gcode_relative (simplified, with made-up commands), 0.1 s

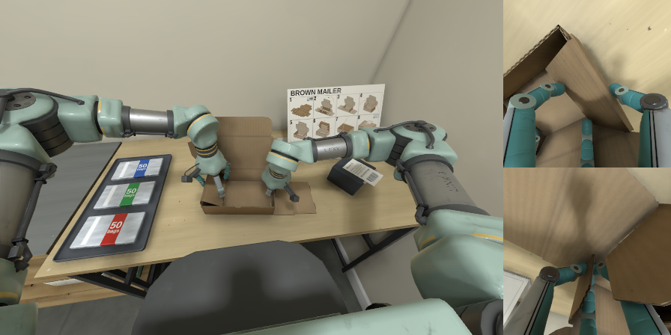R 480 -139 18, 32 -2 -95, 9 100 1, 0, tips 0 -8 145, 6 4 145, -4 5 145. L 483 60 60, -1 -3 -100, 21 98 -4, 74, tips 0 45 147, 39 -23 147, -39 -23 147. Base. Camera 104 -10 520, 69 -9 -72, -13 -99 0

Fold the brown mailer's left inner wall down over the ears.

T1 G91 G1 X0.0 Y0.0 Z0.0 A0.0 B0.0 C0.0 S24.4
T2 G91 G1 X0.0 Y0.0 Z-3.0 A0.5 B-0.1 C0.5 S66.7
T2 M100 (thumb) 0.0 2.0 0.0
